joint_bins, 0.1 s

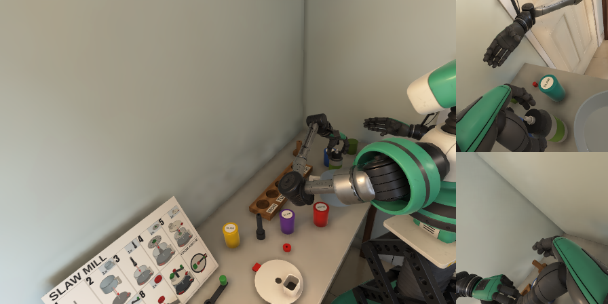R joints -14 21 17 125 97 -44 25, 435 -184 1065, 22 98 0, 97 -22 6, 96, tips 15 -12 123, 21 106 124, 4 106 125, -12 107 121, -28 104 102. L joints 57 29 -50 100 81 -81 -35, 446 4 986, 0 -1 -100, 0 100 -1, 59, tips 15 -9 124, 23 -84 126, 6 -84 126, -10 -41 63, -22 -39 57. Torso joints 298. Base. Camera -343 732 1692, 81 -23 -53, -35 -92 -14

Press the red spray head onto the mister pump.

128 128 128 128 128 128 128 255 128 128 128 128 128 128 128 128 128 128 128 128 128 128 128 128 128 128 128 128 128 128 158 128 128 128 128 128 128 128 128 128 128 128 128 128 128 128 128 128 128 128
